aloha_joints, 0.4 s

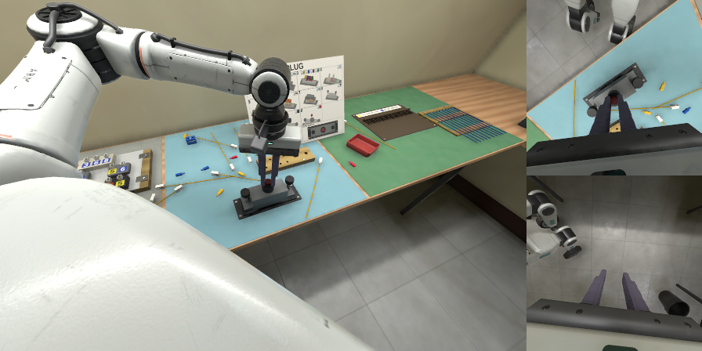R joints 99 86 -88 115 -85 100 -19, 360 -420 147, 0 0 -100, 74 -67 0, 38. L joints 106 47 -106 116 98 -82 -87, 403 188 103, 0 0 -100, -43 90 0, 16. Torso joints 282. Base. Head 31 50. Camera 136 40 485, 55 34 -76, 52 -85 0
[1.856, 0.814, -1.852, 2.026, 1.711, -1.424, -1.520, 0.13, 1.734, 1.494, -1.538, 2.002, -1.479, 1.741, -0.324, 0.30, 0.282, 0.000, 0.000, 0.000, 0.549, 0.870]

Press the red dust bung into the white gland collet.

[1.857, 0.815, -1.848, 2.024, 1.716, -1.428, -1.523, 0.23, 1.733, 1.495, -1.539, 2.003, -1.480, 1.740, -0.324, 0.30, 0.283, 0.000, 0.000, 0.000, 0.547, 0.870]
